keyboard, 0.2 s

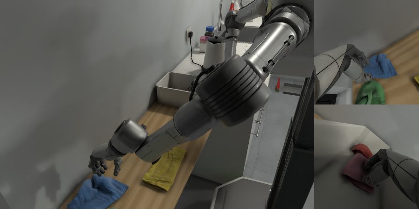R 186 785 1304, -21 97 10, -88 -24 42, 15, tips 16 36 133, 25 68 135, 6 68 135, -11 68 131. L -204 635 586, -3 100 1, 93 3 -38, 31, tips 15 -27 134, 25 -75 135, 6 -74 135, -11 -75 131. Camera 818, -3 54 84, 100 6 0

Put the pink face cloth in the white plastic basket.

R> d2 s1 l1 z17 thumb -1 -4 -1 index 0 4 -1 middle 0 4 -1 ring 0 2 0 L> x1
